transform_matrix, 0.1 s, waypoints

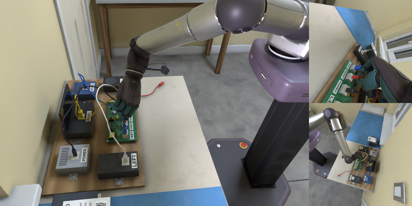R 606 125 79, 39 8 -92, -8 99 6, 0, tips 14 36 124, 16 56 125, 7 45 63, -10 42 56, -22 41 51. Base. Camera 545 690 656, -5 -74 -68, -100 4 3
matrix: -0.915 -0.084 0.394 0.606 -0.055 0.995 0.084 0.125 -0.399 0.055 -0.915 0.079; gripper: 0.000; thumb: 0.014 0.036 0.124; index: 0.016 0.056 0.125; middle: 0.007 0.045 0.063; ring: -0.010 0.042 0.056; little: -0.022 0.041 0.051
base: 0.000 0.000 0.000

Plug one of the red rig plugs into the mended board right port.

matrix: -0.917 -0.080 0.390 0.605 -0.053 0.995 0.079 0.122 -0.394 0.052 -0.917 0.064; gripper: 0.001; thumb: 0.018 0.063 0.112; index: 0.021 0.029 0.112; middle: 0.006 0.044 0.064; ring: -0.010 0.043 0.056; little: -0.021 0.040 0.052
